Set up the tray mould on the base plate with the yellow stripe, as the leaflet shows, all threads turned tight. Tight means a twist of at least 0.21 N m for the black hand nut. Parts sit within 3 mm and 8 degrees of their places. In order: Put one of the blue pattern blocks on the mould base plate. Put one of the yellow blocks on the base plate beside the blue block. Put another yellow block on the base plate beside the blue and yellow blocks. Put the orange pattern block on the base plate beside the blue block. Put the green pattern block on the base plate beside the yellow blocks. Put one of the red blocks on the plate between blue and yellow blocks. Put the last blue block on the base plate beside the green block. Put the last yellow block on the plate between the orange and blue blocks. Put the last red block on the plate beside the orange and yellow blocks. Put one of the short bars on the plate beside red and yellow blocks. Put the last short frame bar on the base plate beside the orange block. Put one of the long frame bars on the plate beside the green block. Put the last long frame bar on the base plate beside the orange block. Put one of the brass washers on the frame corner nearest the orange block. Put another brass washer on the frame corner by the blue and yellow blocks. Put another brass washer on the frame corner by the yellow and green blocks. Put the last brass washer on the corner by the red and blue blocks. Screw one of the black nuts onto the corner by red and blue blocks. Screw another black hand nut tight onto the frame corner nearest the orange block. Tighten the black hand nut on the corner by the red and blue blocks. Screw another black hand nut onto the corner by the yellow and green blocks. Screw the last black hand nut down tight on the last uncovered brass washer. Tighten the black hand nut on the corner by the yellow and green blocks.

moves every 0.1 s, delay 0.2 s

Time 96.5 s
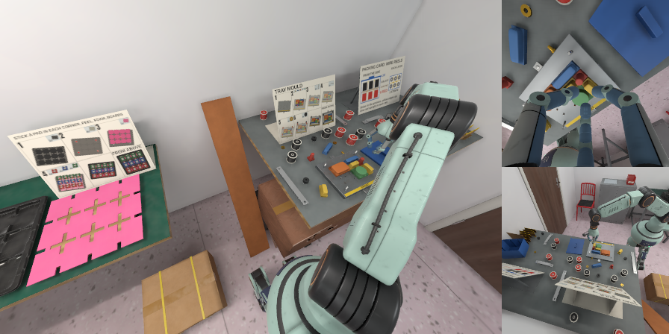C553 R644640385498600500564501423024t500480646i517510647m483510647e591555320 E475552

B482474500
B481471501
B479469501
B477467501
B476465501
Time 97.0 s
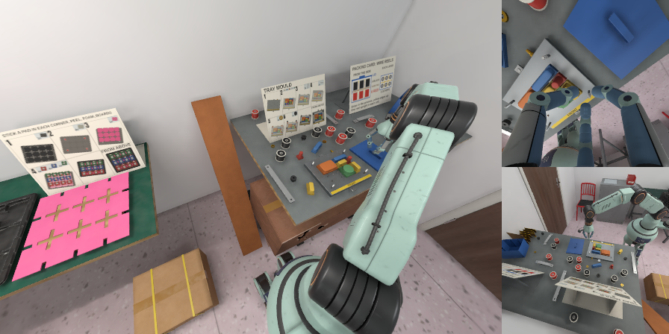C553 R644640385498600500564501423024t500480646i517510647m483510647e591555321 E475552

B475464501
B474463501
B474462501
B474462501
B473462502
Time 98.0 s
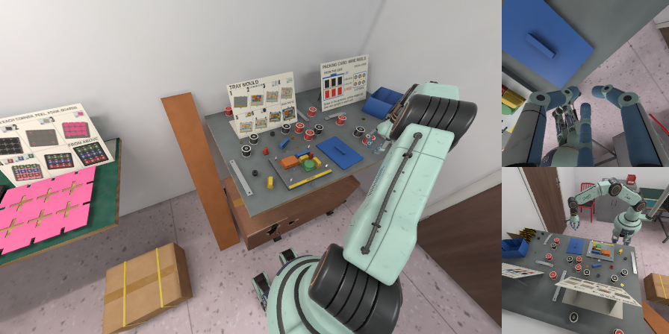C553 R644640385498600500564501423024t500480646i517510647m483510647e591555321 E475552

B477467501
B479470501
B481472501
B482475501
B485478500
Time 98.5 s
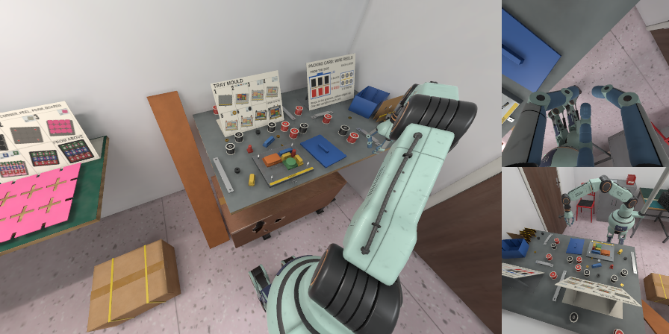C553 R644640385498600500564502423024t500480646i517510647m483510647e591555321 E475552

B487481500
B489484500
B491487501
B493491501
B496494500
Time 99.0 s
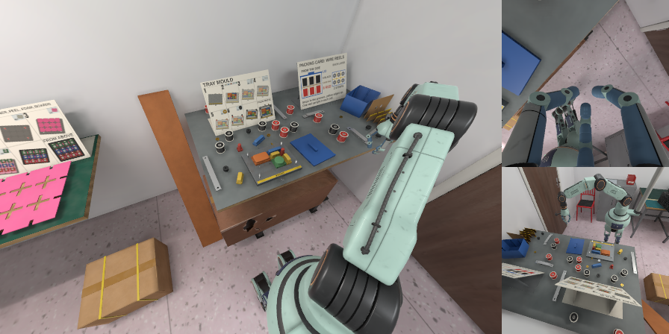C553 R644640385498600500564502423024t500480646i517510647m483510647e591555321 E475552

hold
B501498500
B502496500
B504492500
B505489500
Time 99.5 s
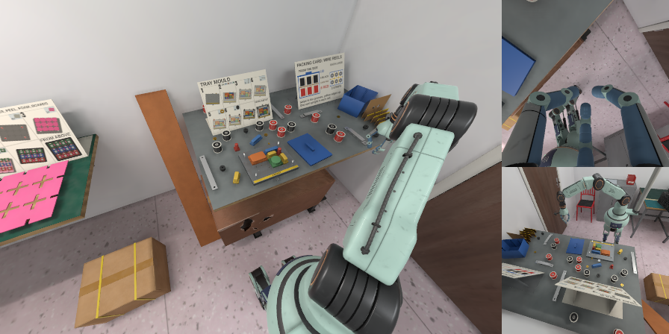C553 R644640385498600500564501423024t500480646i517510647m483510647e591555321 E475552

B507486500
B508482500
B510479501
B511477501
B512475500
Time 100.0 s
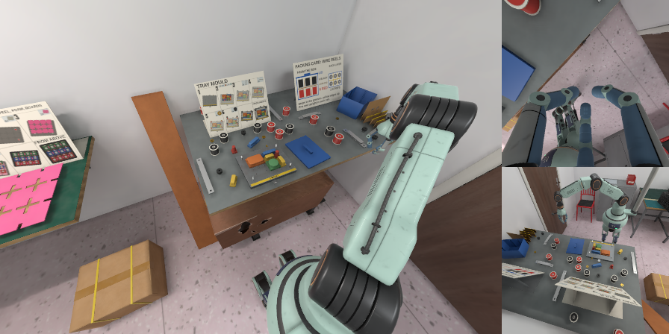C553 R644639385498600500564501423024t500480646i517510647m483510647e592555321 E475552

B513473500
B515471500
B516468500
B516466500
B517464501
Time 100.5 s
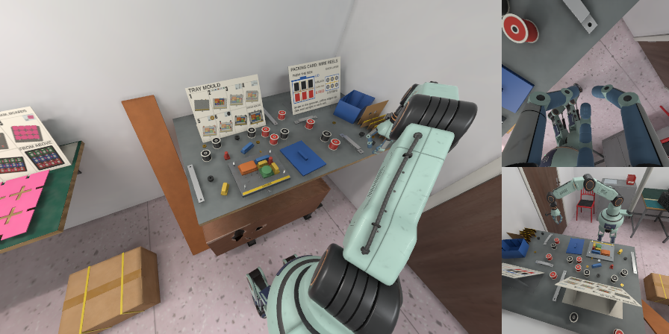C553 R644639385498600500564502423024t500480646i517510647m483510647e591555321 E475552

B518464501
B518463500
B519462500
B519462500
B519461501
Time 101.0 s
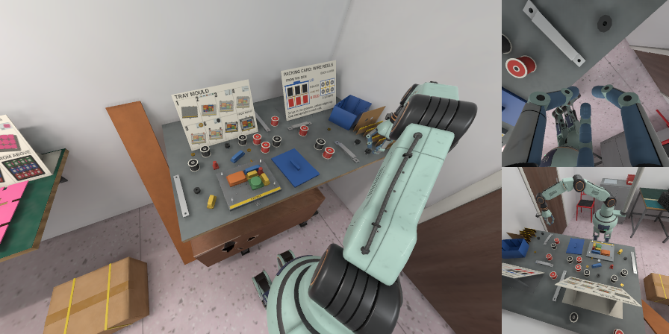C553 R644639385498600500564501423024t500480646i517510647m483510647e592555321 E475552

B519461501
B518462500
B518462500
B518463500
B518464500
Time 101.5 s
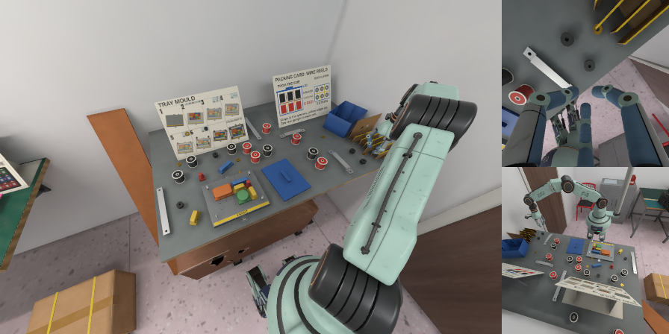C553 R644640385498600500564501423024t500480646i517510647m483510647e591555321 E475552

B518465500
B516467501
B515469501
B514470500
B513473500
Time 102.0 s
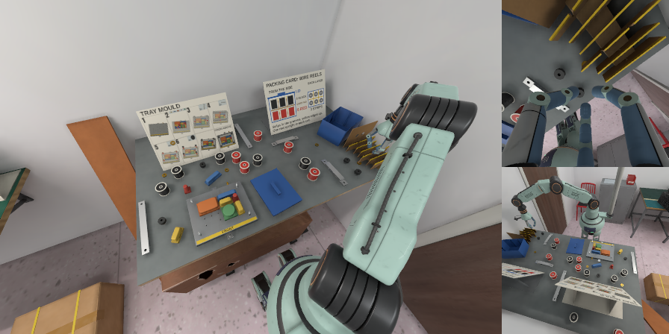C553 R644640385498600500564501423024t500480646i517510647m483510647e591555320 E475552

B512475500
B511477500
B510480500
B508484501
B507487501
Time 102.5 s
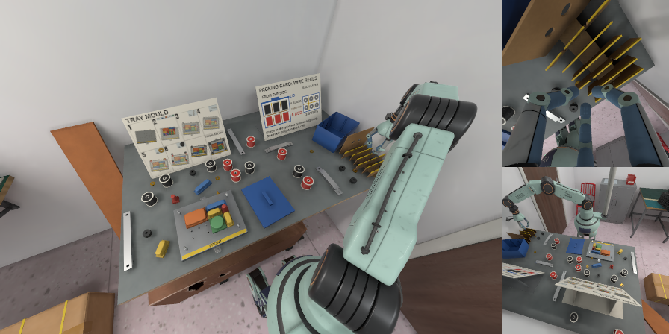C553 R644640385498600500564501423024t500480646i517510647m483510647e591555321 E475552

B505490500
B503493500
B502496500
hold
hold
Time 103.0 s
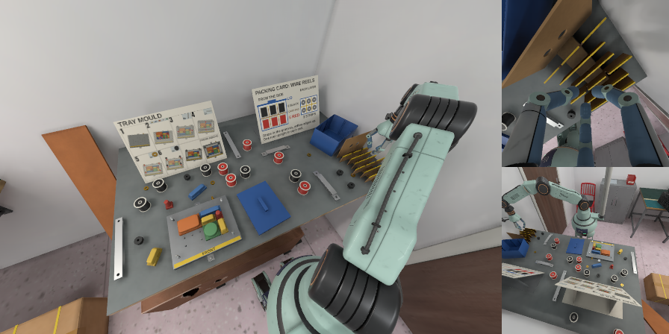C553 R644640385498600500564501423024t500480646i517510647m483510647e591555320 E475552

R490500498500492500500t500496500i503502500m497501500
R478500495500484500500t500487500i511506500m488506500
R463500493501476500500m489506500
R451501491501470500500
R442501489500468500500
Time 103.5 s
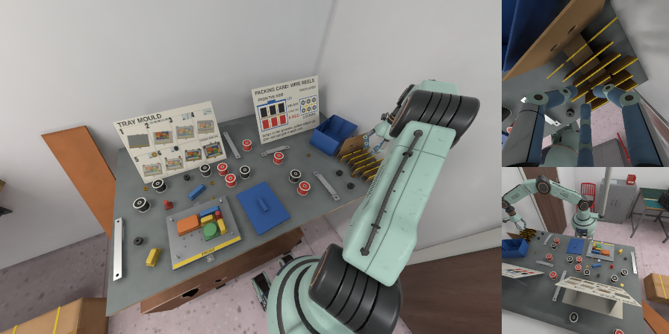C553 R639640384498600500573501431033t500475646i521512647m479512647e588551320 E475552

R439501488500469500500
R438501488500471500500
R437501488500473501500
R437502488500474501500
R438502489500475501500
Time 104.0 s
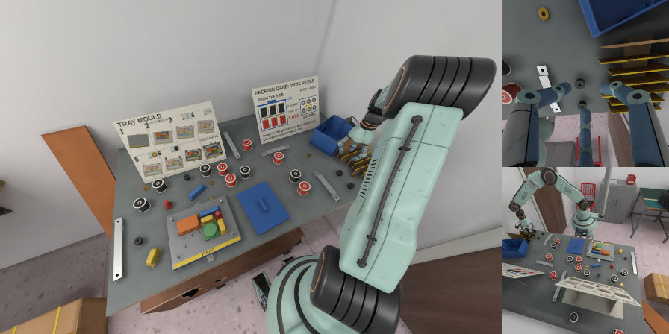C553 R609641379499600500598501481049t500467646i528516647m472516647e570534315 E475552

R439502489500476500500
R439502488500476500500
R438502488500476501500
R437503488500476501500
R439503489500477501500
